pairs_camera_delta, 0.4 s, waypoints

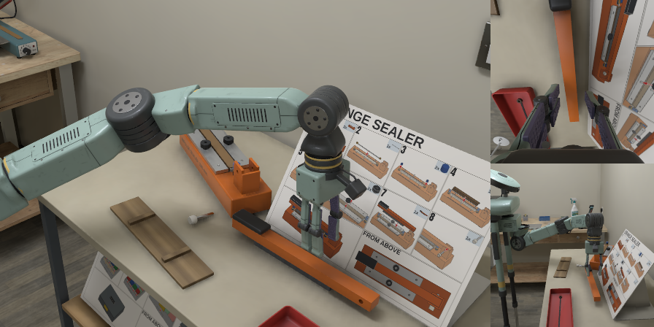R 141 133 1086, 6 89 45, 75 -34 57, 44. Base. Camera 1630, 3 -84 -53

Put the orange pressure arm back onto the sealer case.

position x=+13 y=+32 z=-5 rotation rx=-0.4 ry=-4.1 rz=-2.9 | base forward=+0 left=+0 turn_left=+0.0
